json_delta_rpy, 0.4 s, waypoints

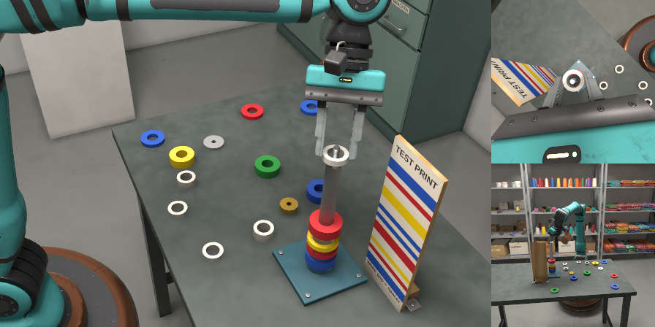R 565 -386 286, -29 -35 -89, -77 64 0, 39. Camera 119 -851 812, 39 64 -66, 85 -52 1

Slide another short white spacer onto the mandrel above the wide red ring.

{"arm": {"position": {"x": 0.0, "y": 0.6, "z": -77.8}, "rotation": {"roll": -1.9, "pitch": -0.8, "yaw": -0.1}, "grip": 0.26}}
